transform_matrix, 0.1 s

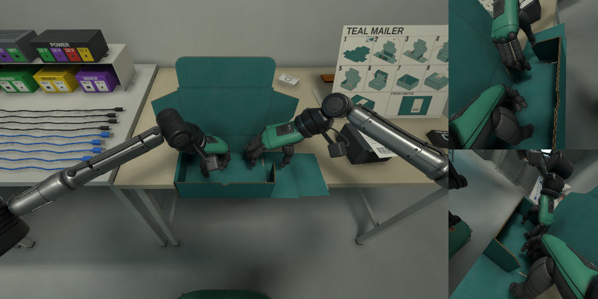R 472 -122 828, 0 6 -100, 6 100 6, 67, tips 15 6 124, 21 88 126, 4 88 125, -12 88 122, -27 90 109. L 466 29 801, -8 9 -99, -65 75 12, 35, tips 15 -22 124, 21 -71 125, 4 -72 125, -13 -73 121, -28 -74 109. Base. Head 0 42. Camera 141 1 1279, 64 0 -77, 0 -100 0
right matrix: -0.998 0.062 0.003 0.472 0.063 0.996 0.056 -0.122 0.001 0.056 -0.998 0.828; gripper: 0.067; thumb: 0.015 0.006 0.124; index: 0.021 0.088 0.126; middle: 0.004 0.088 0.125; ring: -0.012 0.088 0.122; little: -0.027 0.090 0.109
left matrix: -0.756 -0.650 -0.079 0.466 -0.654 0.750 0.094 0.029 -0.002 0.122 -0.992 0.801; gripper: 0.035; thumb: 0.015 -0.022 0.124; index: 0.021 -0.071 0.125; middle: 0.004 -0.072 0.125; ring: -0.013 -0.073 0.121; little: -0.028 -0.074 0.109
base: 0.000 0.000 0.000
head: 0.000 0.734

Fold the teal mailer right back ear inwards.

right matrix: -0.998 0.063 0.002 0.465 0.063 0.996 0.058 -0.144 0.002 0.058 -0.998 0.836; little: -0.028 0.090 0.109
left matrix: -0.756 -0.647 -0.101 0.462 -0.655 0.746 0.120 0.033 -0.002 0.157 -0.988 0.788; gripper: 0.038; index: 0.022 -0.076 0.127
head: 0.002 0.734
